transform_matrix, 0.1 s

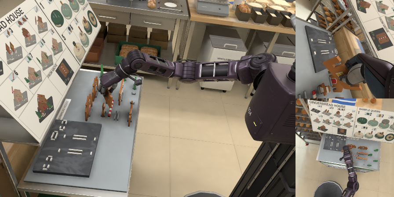R 654 -193 190, 17 -21 -96, 88 48 5, 4, tips 13 31 105, 20 48 105, 5 48 105, -8 35 47, -18 35 43. Base. Camera 518 624 855, -4 -77 -63, -99 -4 11
matrix: -0.452 0.875 0.172 0.654 0.850 0.481 -0.213 -0.193 -0.270 0.050 -0.962 0.190; gripper: 0.004; thumb: 0.013 0.031 0.105; index: 0.020 0.048 0.105; middle: 0.005 0.048 0.105; ring: -0.008 0.035 0.047; little: -0.018 0.035 0.043
base: 0.000 0.000 0.000

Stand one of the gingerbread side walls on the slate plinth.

matrix: -0.452 0.875 0.173 0.654 0.850 0.481 -0.213 -0.193 -0.269 0.051 -0.962 0.190; gripper: 0.000; thumb: 0.014 0.043 0.101; index: 0.019 0.041 0.103; middle: 0.004 0.042 0.103
base: -0.004 -0.030 0.055
